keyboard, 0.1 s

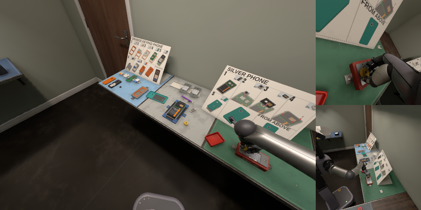R 422 545 223, 0 100 0, 99 0 -11, 14, tips 4 26 103, 20 52 105, 3 52 105, -10 48 103. Base. Camera 586, 0 73 68, 100 0 0

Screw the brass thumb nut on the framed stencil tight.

> e3 x14
